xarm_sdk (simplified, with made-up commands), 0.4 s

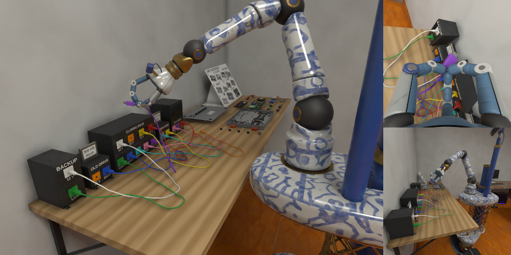R 570 210 294, 64 47 -61, 71 -66 24, 4, tips 0 -11 133, 9 5 132, -7 6 133. Base. Camera 42 841 494, 43 -83 -34, -89 -45 -4
arm.set_servo_cartesian([570.1, 210.2, 294.1, 158.5, -49.4, 63.7])
arm.set_gripper_position(27)
arm.move_thumb(0.0, -11.2, 133.4)
arm.move_index(8.9, 5.3, 132.0)
arm.move_middle(-7.1, 5.8, 133.2)
base.move(0.0, 0.0, 0.0)

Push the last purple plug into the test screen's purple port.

arm.set_servo_cartesian([567.2, 146.7, 276.6, 162.1, -42.5, 46.2])
arm.set_gripper_position(13)
arm.move_thumb(0.0, -10.1, 132.9)
arm.move_index(8.5, 5.1, 131.7)
arm.move_middle(-5.9, 3.9, 132.0)
